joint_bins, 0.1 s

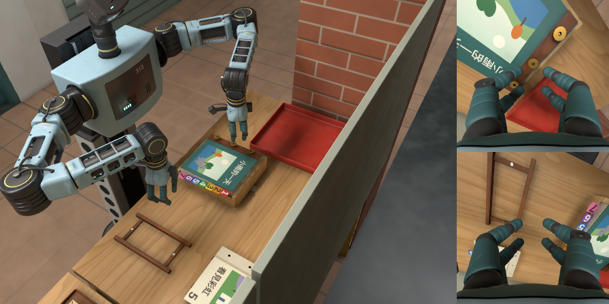R joints 95 61 -90 128 -86 92 138, 377 -195 153, 0 0 -100, -32 95 0, 30, tips 19 -23 131, 19 23 131, -19 23 131, -19 -24 131. L joints 99 48 -98 117 -85 86 -162, 411 147 136, 0 -1 -100, -64 77 0, 30, tips 19 23 131, 19 -23 131, -19 -23 131, -19 23 131. Torso joints 680. Base. Camera 955 -671 1048, -41 57 -71, 84 54 -5

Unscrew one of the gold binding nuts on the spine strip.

128 128 128 128 128 128 128 68 128 128 128 128 128 128 128 128 128 128 128 128 124 128 126 126 124 125 120 68 128 128 128 128 128 128 128 128 128 128 128 128 128 128 128 128
